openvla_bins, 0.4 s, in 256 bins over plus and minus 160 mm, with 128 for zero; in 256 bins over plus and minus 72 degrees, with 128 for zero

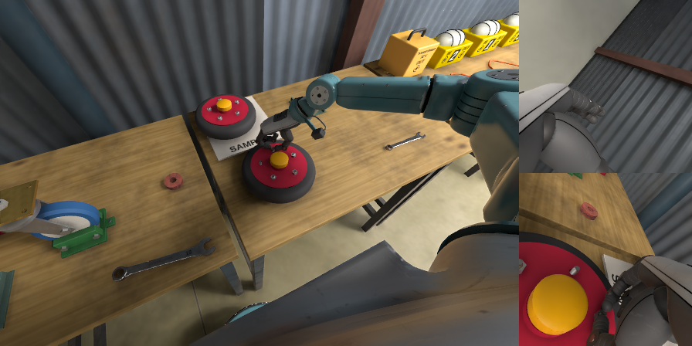R 41 -72 643, 0 59 81, -98 -15 11, 1, tips 19 35 107, 20 59 108, 7 43 70. L -552 -116 -36, -34 -77 53, 90 -12 41, 96, tips 15 12 123, 21 -106 124, 4 -106 125. Base. Head -25 54. Camera 534, 0 -59 -81

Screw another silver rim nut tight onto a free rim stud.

128 129 128 128 93 79 10 128 127 128 127 130 128 128 128 128 128 128 128 128 128 128 255 128 128 128 128 128 128 128 128 128 128 128 128 128 128
